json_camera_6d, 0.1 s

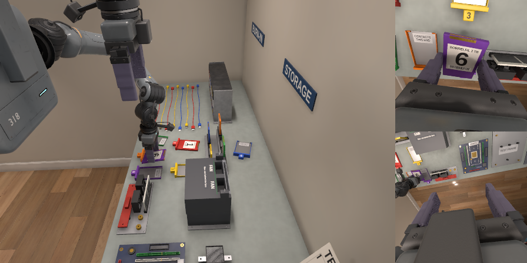R -127 -99 506, 4 82 58, 1 58 -82, 94. L -192 97 1096, 3 82 57, -8 57 -82, 69. Base. Camera 806, -4 -82 -58
{"right": {"position": [-0.127, -0.099, 0.506], "rotation": [0.999, -0.042, -0.014, 0.013, 0.576, -0.817], "gripper": 0.094}, "left": {"position": [-0.192, 0.097, 1.096], "rotation": [0.997, 0.019, -0.080, -0.077, 0.572, -0.817], "gripper": 0.069}, "base": [0.000, 0.000, 0.000]}

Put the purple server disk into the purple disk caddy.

{"right": {"position": [-0.127, -0.099, 0.506], "rotation": [0.999, -0.042, -0.014, 0.013, 0.578, -0.816], "gripper": 0.094}, "left": {"position": [-0.210, 0.137, 1.107], "rotation": [0.990, 0.108, 0.089, 0.011, 0.577, -0.817], "gripper": 0.058}, "base": [0.000, 0.000, 0.000]}
